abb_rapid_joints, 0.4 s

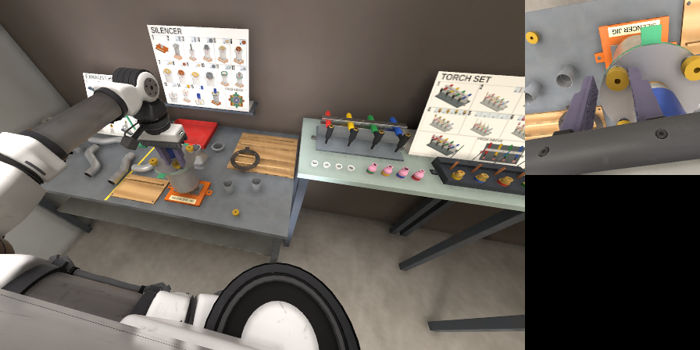R joints -99 110 85 100 70 92 -7, 583 357 224, 0 0 -100, -8 100 0, 35. Torso joints 561. Base. Head 11 49. Camera 247 16 610, 65 13 -75, 20 -98 0
MoveAbsJ [-98.8,109.7,84.7,100.1,69.6,91.8,-7.0], vmax, fine, tool0;
g_MoveTo 34.6;
Set_torso [560.9];
Set_base [0.0,0.0,0.0];
Set_head [11.4,48.6];

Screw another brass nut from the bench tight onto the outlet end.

MoveAbsJ [-98.4,109.5,85.2,99.5,69.9,91.5,-61.0], vmax, fine, tool0;
Set_head [11.3,48.6];
